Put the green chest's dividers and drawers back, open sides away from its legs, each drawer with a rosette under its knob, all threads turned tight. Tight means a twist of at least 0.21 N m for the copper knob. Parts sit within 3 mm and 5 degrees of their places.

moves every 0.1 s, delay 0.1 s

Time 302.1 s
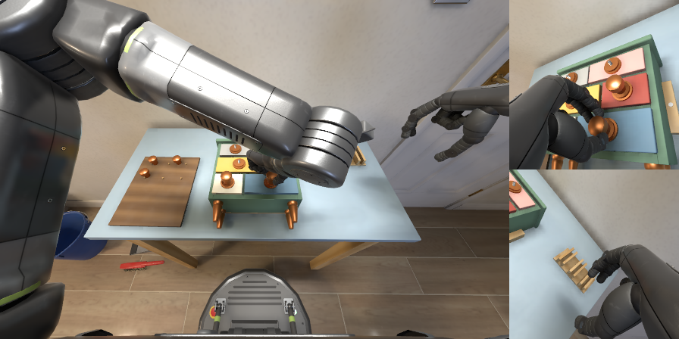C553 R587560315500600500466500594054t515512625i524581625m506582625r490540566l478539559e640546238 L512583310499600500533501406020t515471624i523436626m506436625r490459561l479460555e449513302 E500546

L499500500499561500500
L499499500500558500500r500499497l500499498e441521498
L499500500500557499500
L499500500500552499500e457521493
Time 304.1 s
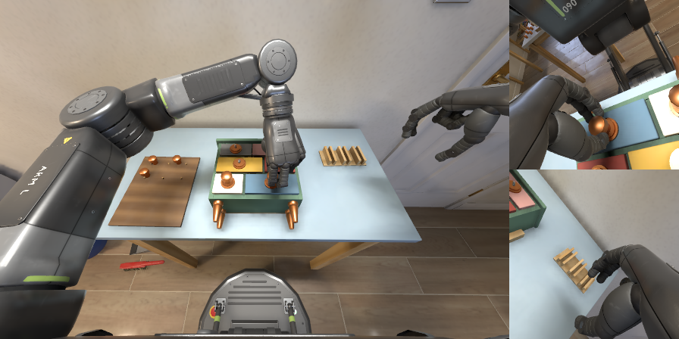C553 R588560315500600500466500594054t515512625i524581625m506582625r490540566l478539559e640546238 L513583310500600500479500598020t515471625i524436626m506436625r489457556l478458551e440547311 E500546

Lt499487496i499507498m500505498
L499499499500499500500t500497499i500502499m500501499
L499499499500496500500t500501500i500499500m500499500
L499500499500489500500t500501500i500499500m500499500e491497499
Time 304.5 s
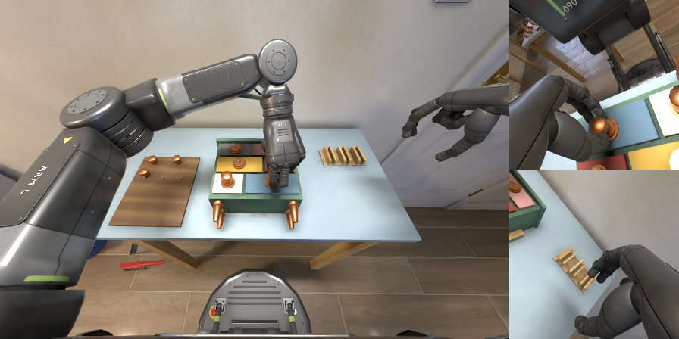C553 R588560315500600500466500594054t515512625i524581625m506582625r490540566l478539559e640546238 L513583310500600500477500597021t516472625i524435626m506435625r489457556l478458551e440547311 E500546

L499500499500471500500t500502500i500498500m500498500
L498499499501453500500t500502500i500498500m500497500
L498499499500443500500t500503500i499496500m500497500e450493489
L498499499500442499500t500503500r500501501l500501501
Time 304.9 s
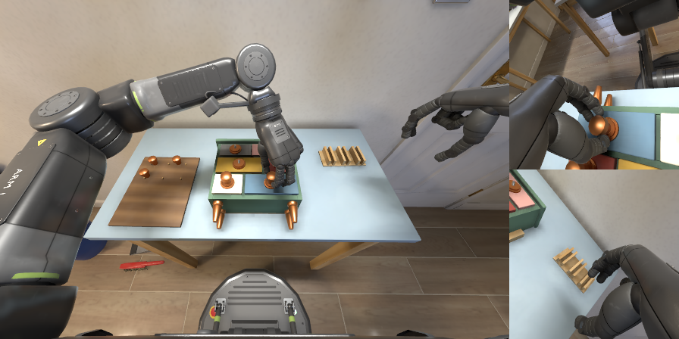C553 R587560315500600500466500594054t515512625i524581625m506582625r490540566l478539559e640546237 L512584310499600501436499576027t516474625i524433626m506432625r489457556l478458551e430547309 E500546

L499499499500445499500t500502500i500498500r500502504l500500503e459478484
L500499498501448499500r500501503l501502505e469465483
L500498498501452499500t500499500r500501507l500501503
L499498499500456499500i500501500l501502504
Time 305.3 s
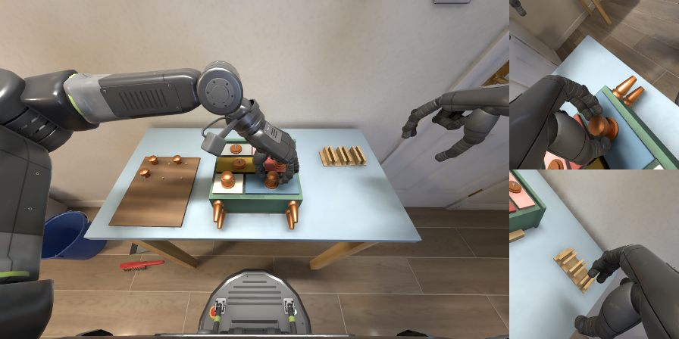C553 R588560315500600500466500594054t515512625i524581625m506582625r490540566l478539559e640546237 L513584310499600501401499511031t515476625i524430626m506431625r490459560l478460555e414538303 E500546

L499498499500459499500r500501505
L499499499500459500500l501501503
L499499499500460500500e513482499
L499499499500459499500e517503508
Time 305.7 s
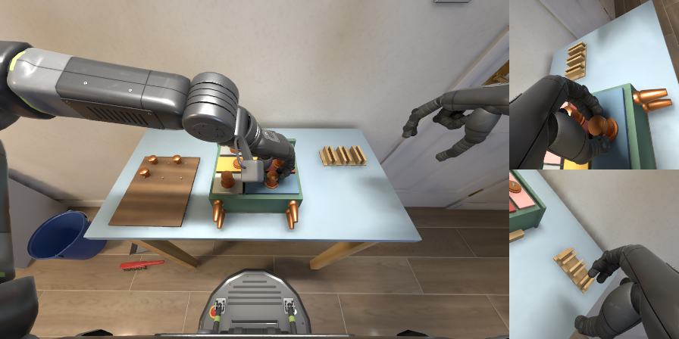C553 R588560315500600500466500594054t515512625i524581625m506582625r490540566l478539559e640546238 L513584310499600501411499454029t515475625i524431626m506431625r490460566l479461559e412523298 E500546

L500500500500453499500l500500501e527507514
L500499500500446499500
L500498500500442500500
L500499499500441500500e562480504
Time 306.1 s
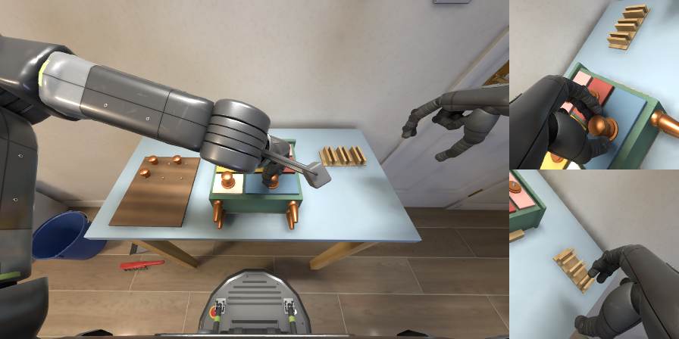C553 R588560315500600500466500594054t515512625i524581625m506582625r490540566l478539559e640546237 L513584310500600500460500408029t515475625i524431626m506431625r490460566l478461560e423523302 E500546

L499499499500441501500e562477498
L498499499500442501500
L498499499500442501500
L499500499500441500500
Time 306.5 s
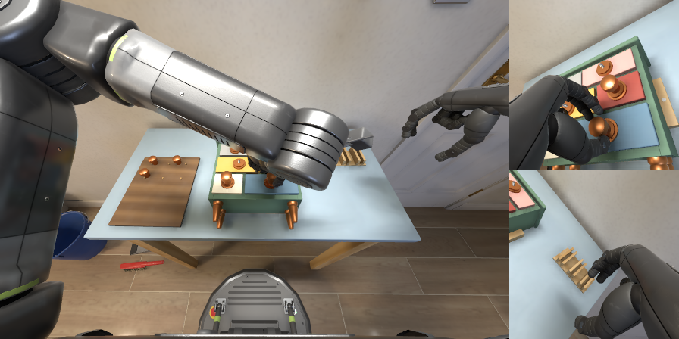C553 R588560315500600500466500594054t515512625i524581625m506582625r490540566l478539559e640546238 L512584310500600500540500408029t515475625i524431626m506431625r490460566l478461560e445515303 E500546

L499499500500441500500
L499499499500444500500e531507498
L499499499500463501500
L499499499500484500500
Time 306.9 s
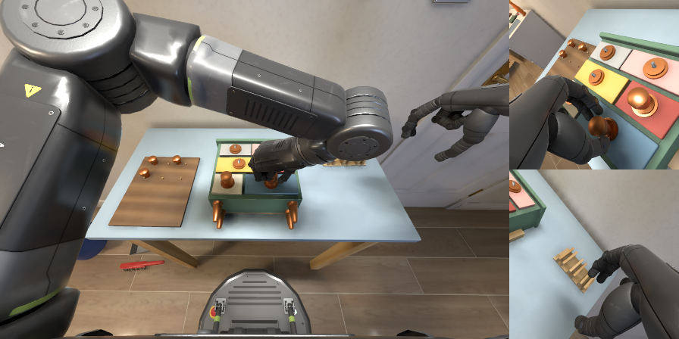C553 R587560315500600500466500594054t515512625i524581625m506582625r490540566l478539559e639546238 L512584310500600500593500464029t515475625i524431626m506431625r490460566l478461560e460518303 E500546

L498500499500497500500
hold
hold
Lt500494500i500506500m500504501
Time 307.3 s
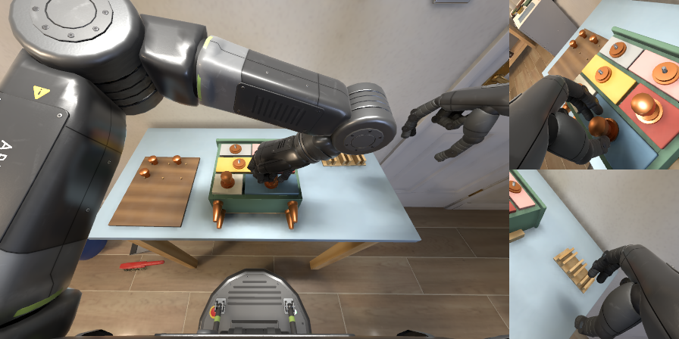C553 R587560315500600500466500594054t515512625i524581625m506582625r490540566l478539559e640546238 L512584310499600500596501471029t515475625i524431626m506431625r490460566l478461560e462519303 E500546

hold
Lt500499500i500506500m500505500
L499499500500501500500i500502499m500506499
L499499500500504500500t500497499i500503499m500502499
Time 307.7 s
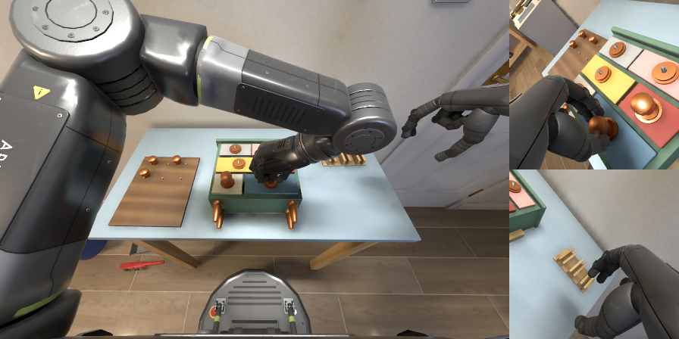C553 R587560315500600500466500594054t515512625i524581625m506582625r490540566l478539559e640546238 L512584310499600500595501470023t515474625i524435626m506435626r490460566l478461560e462519303 E500546

L499499499500508500500t501482495i499508497m500506497r500499499l501499499
L500499499500517499500t502471490i498513496m500510495r500500497l501500497
L499499499500527499500t502472490i498514496m500511495l501499497e489493499
L499498499500542500500r500500497
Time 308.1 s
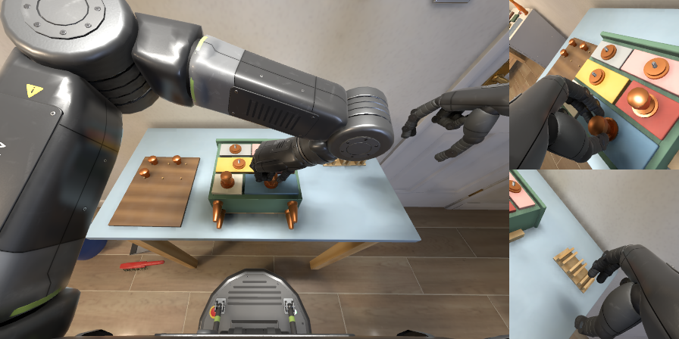C553 R587560315500600500466500594054t515512625i524581625m506582625r490540566l478539559e639546238 L512584310500600500589500454019t515471624i524436625m506437625r490460564l479461558e460518303 E500546

L499499500500553500500r500500497l501499498e472488498
L499499500500560500500i497514495l500500498e461489498
L499499499500561500500t503470488i497515494m499513494r500500497l500500498
L499499499500560500500t504467486i496517493m499515493l500500498e447505500
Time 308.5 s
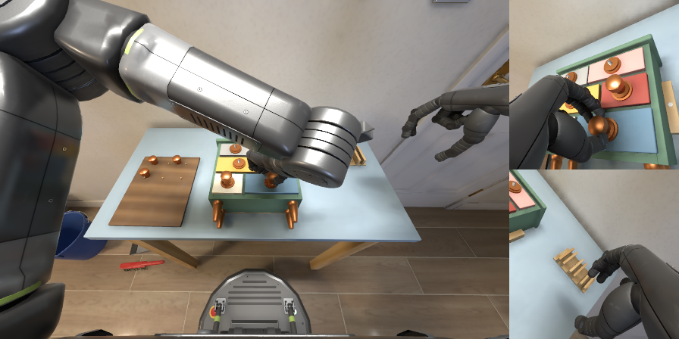C553 R587560315500600500466500594054t515512625i524581625m506582625r490540566l478539559e640546238 L512584310500600500534500406019t515471624i525437626m506437625r490460561l479460555e449513302 E500546

L499499500500560500500t504464484i496519493m500516493r500499497l500499498
L499499500500559500500l500499498
L499499499500557500500r500499498l500499498e448525496
L499499499500552500500r500499498
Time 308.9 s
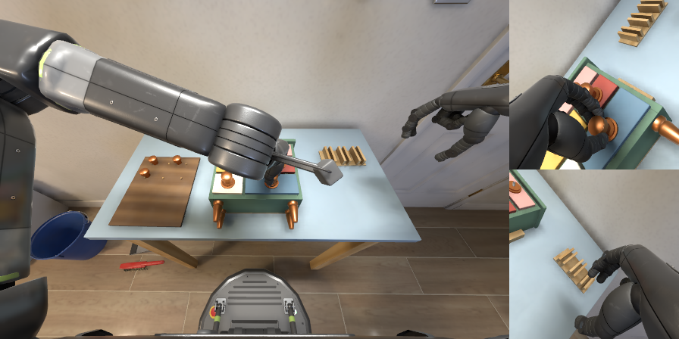C553 R588560315500600500466500594054t515512625i524581625m506582625r490540566l478539559e640546238 L513584310500600500453500412019t515471624i523436626m506437625r490459558l478459552e426519302 E500546

L499499500499547500500
L499499500499543500500
L500499500500542500500t503467486i498518493m499514493r500498499l500499499
L499499499500542500500t503470488i498516494m499512494e496517503
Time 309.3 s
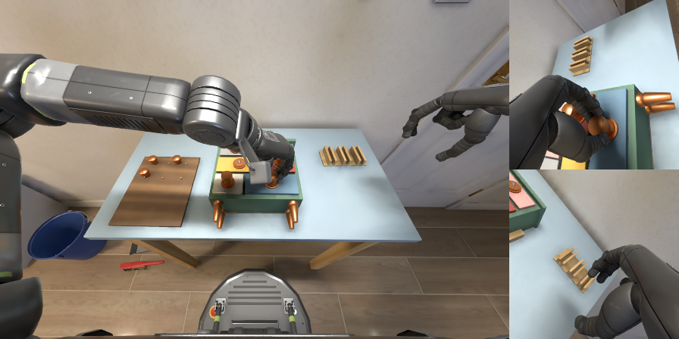C553 R588560315500600500466500594054t515512625i524581625m506582625r490540566l478539559e640546238 L513584310499600500409499459019t516471624i523436626m507437625r490458556l478459551e412528300 E500546

L499499500500543500500t502474490i498514495m499511495
L500499500500546500500m500510496
L499500499500548500500t501472489i497515495m500511495e520529514
L499499499500544500500t501469487i497517494m500512495
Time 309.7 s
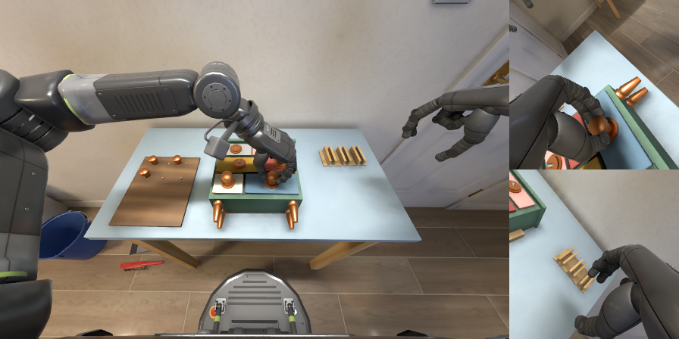C553 R588560315500600500466500594054t515512625i524581625m506582625r490540566l478539559e640546238 L513584310499600500402499520019t517471624i524436625m506437625r490457556l478458550e413537302 E500546

L499499499500538500500t501466485i497519493m499514494
L499499498500535500500t500464484
L499499498500534500500i496520493e529506509
L499498499500534500500t498465484
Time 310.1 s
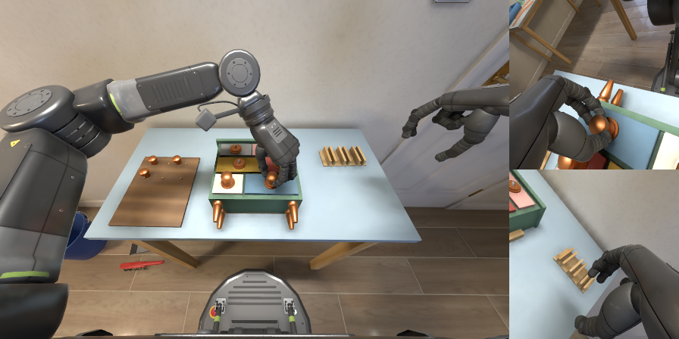C553 R588560315500600500466500594054t515512625i524581625m506582625r490540566l478539559e640546237 L513584310500600500426500567017t520470624i525437626m505439624r490457556l478458550e422545307 E500546

L499499499501534500500
L499499498501534500500t495466484i497522491
L499498498500532501500t492467484i497522491m501512494e530498503
L499498499500523501500
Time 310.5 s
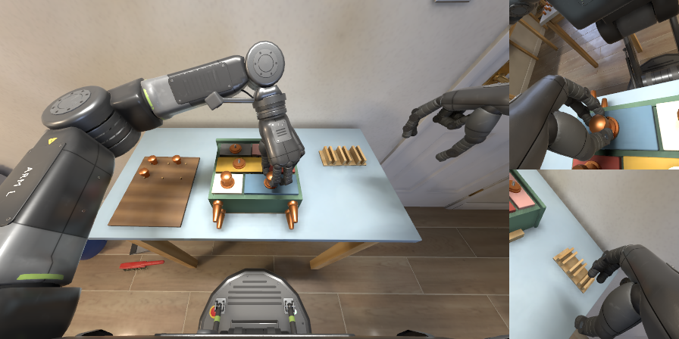C553 R588560314500600500466500594054t515512625i524581625m506582625r490540566l478539559e640546237 L513584310500600500464500593015t524469624i526436626m504440624r490457556l478458550e434547310 E500546

L498498499500511500500t490467485i495521492
hold
Lt487467485
hold
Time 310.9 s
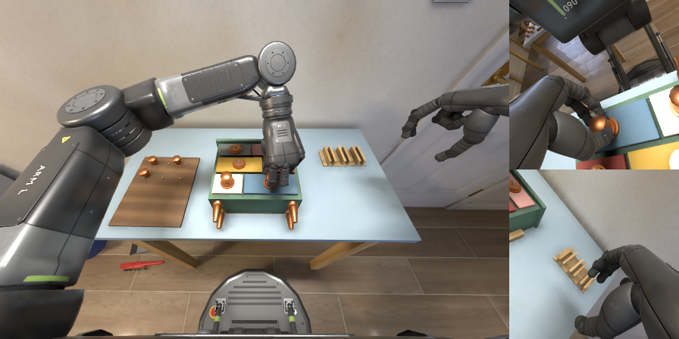C553 R587560315500600500466500594054t515512625i524581625m506582625r490540566l478539559e640546237 L512584310500600500478500597015t525468624i525436626m504440624r490457556l478458550e439547310 E500546

Lt496480493i498513496m501507497
Lt498496499i500502499m500501499
L499499498501501500500t500501500i500499500m500499500
Lt499501500i500499500m500498500
Lt499501500i500498500m500498500
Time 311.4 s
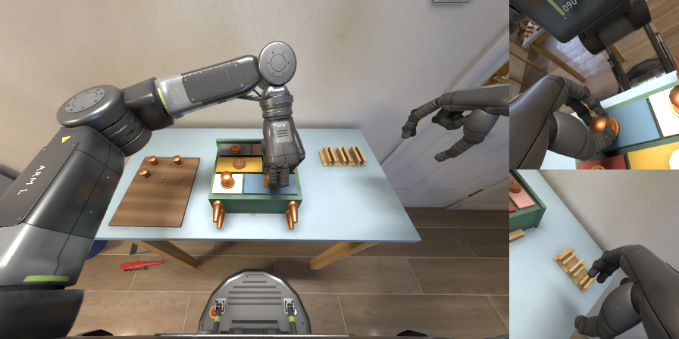C553 R588560315500600500466500594054t515512625i524581625m506582625r490540566l478539559e640546237 L512584310500600500478500598019t526471624i525434626m504439624r490457556l478458550e439547310 E500546

Lt499501500i500497500m500497500
L499496500t495507500i499494500m500492501r500502502l501502502
L500489499t491510500i499493500m501488501r500501504l500501503
L499481499500499500500t491508500i499495500m502492501r500502507l501502506
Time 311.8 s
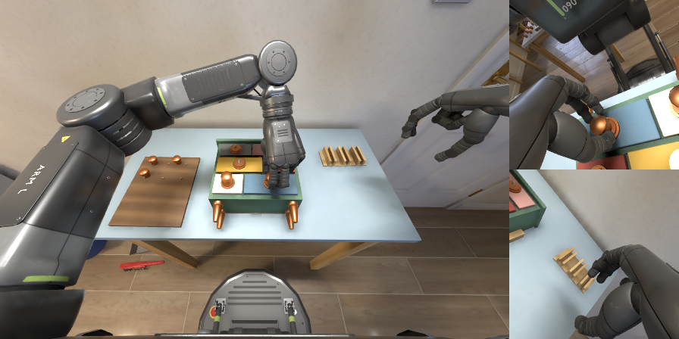C553 R588560315500600500466500594054t515512625i524581625m506582625r490540566l478539559e640546237 L512583310500600500478500598029t523475624i524430626m504433625r490458557l478459552e439546310 E500546

L497477500500498500500t495503500l500501503
L492478502500495500500t498500500i500500499r500500504l501502503
L484486506500488500500t499499500r500500502l501501503e480491497
L473494511500480500500r500500502e463495494
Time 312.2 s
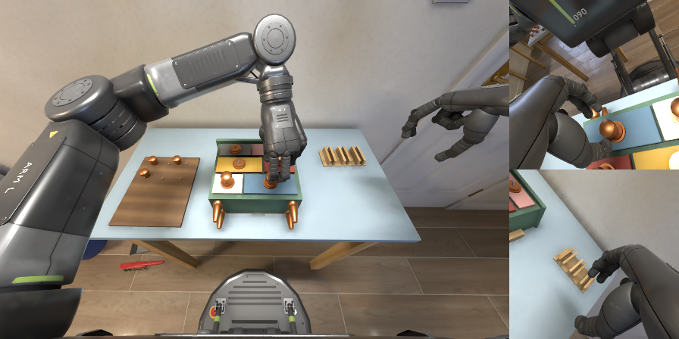C553 R588560315500600500466500594054t515512625i524581625m506582625r490540566l478539559e640546238 L511575311500600500473500596039t516480624i524427625m506427625r490459563l479461556e439543310 E500546

L461498516500470500500r500500502e446500489
L452500520500463500500r500500502l500500501e437502483
L448501522500460500500r500501501l500500501e436502477
L448501523500459500500e438502471
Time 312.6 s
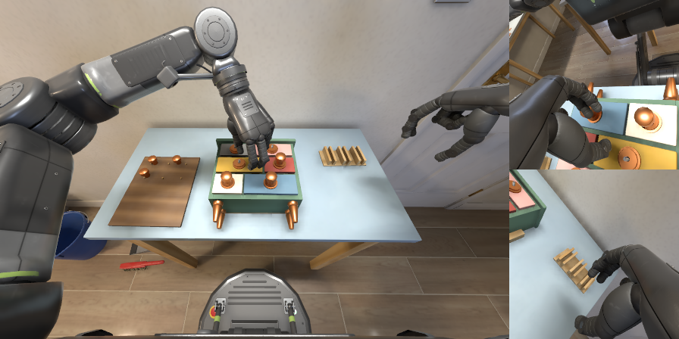C553 R588560315500600500466500594054t515512625i524581625m506582625r490540566l478539559e640546237 L495575318499600500435500576038t516480624i524427625m506427625r490459566l479461559e419542305 E500546

L448502522500459500500e443501467
L449504522501459500500
L449505522501460500500
L449508522500460500500
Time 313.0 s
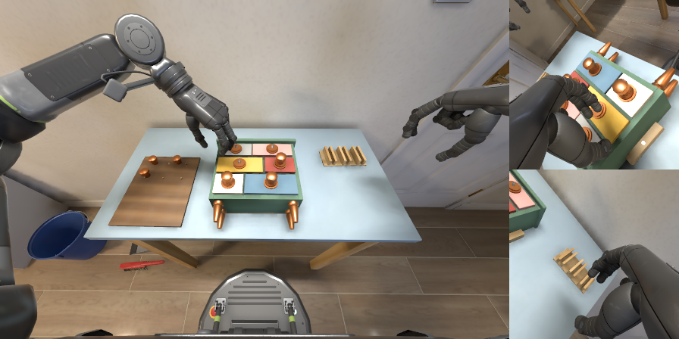C553 R588560315500600500466500594054t515512625i524581625m506582625r490540566l478539559e640546237 L474576327499600500404499526038t516480624i524427625m506427625r490460566l479461559e395543292 E500546

L448510523500460500500e464502461
L450513522501460500500
L451515522501461500500
L456520519500465500500
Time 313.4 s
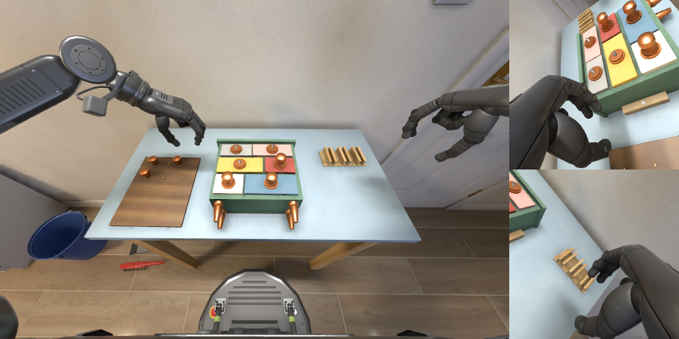C553 R588560315500600500466500594054t515512625i524581625m506582625r490540566l478539559e640546237 L453581337500600500405500470038t516480624i524427625m506427625r490460566l479461559e381544277 E500546

L461524517500470500500
L470526513501476500500
L477530510501482500500
L485529507500488500500
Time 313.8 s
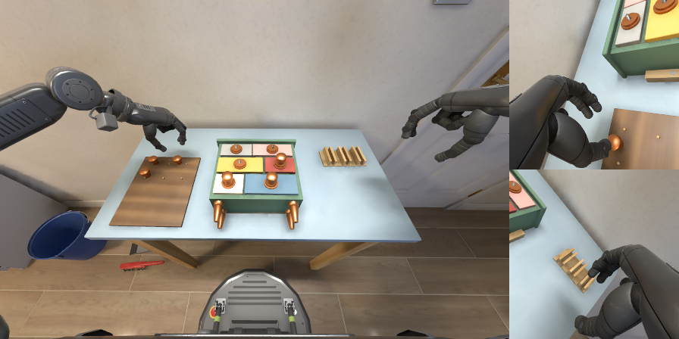C553 R588560315500600500466500594054t515512625i524581625m506582625r490540566l478539559e640546238 L438591343500600500424500435038t516480624i524427625m506427625r490460566l479461559e374548267 E500546

L492527503500493501500e498504497
L497520501
L499510500
hold
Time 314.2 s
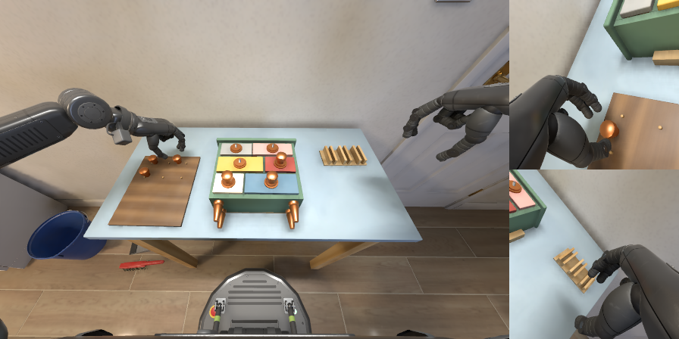C553 R588560314500600500466500594054t515512625i524581625m506582625r490540566l478539559e640546237 L435601344499600500430500429038t516480624i524427625m506427625r490460566l479461559e373549264 E500546

hold
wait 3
L501499499
hold
hold
